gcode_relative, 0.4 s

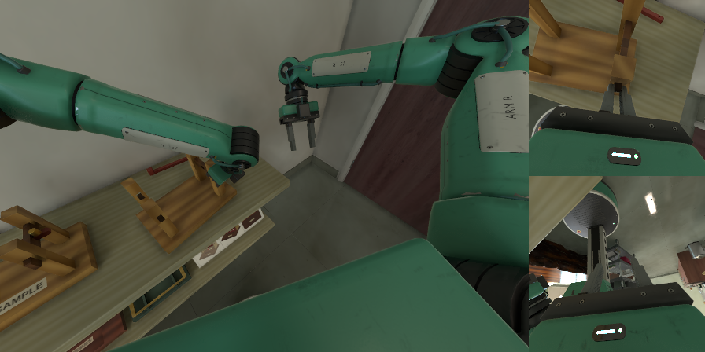R 511 -267 205, -64 2 -77, -4 -100 0, 52. L 522 -4 132, 45 31 -84, 57 -82 0, 11. Base. Camera 131 -25 547, 64 -20 -74, -30 -96 0

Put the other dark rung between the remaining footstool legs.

T1 G91 G1 X4.0 Y0.2 Z1.6 A-0.1 B-1.2 C0.0 S52.1
T2 G91 G1 X-1.8 Y-0.9 Z1.1 A0.0 B0.0 C0.0 S30.9
